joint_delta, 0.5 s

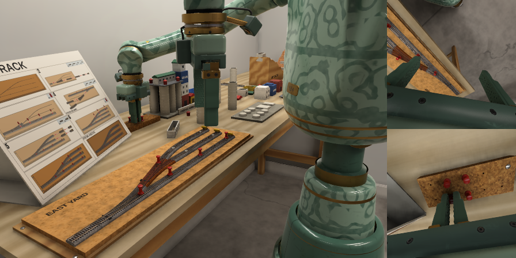R joints 59 37 -67 60 -141 92 32, 540 -339 19, 1 0 -100, -64 -77 0, 9. L joints 95 48 -101 121 -125 97 -136, 384 191 181, 1 0 -100, 0 100 0, 110. Torso joints 425. Base. Camera 462 708 318, -10 -94 -31, -99 12 -3

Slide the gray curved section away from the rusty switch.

R505507498517499510505512 B500500500
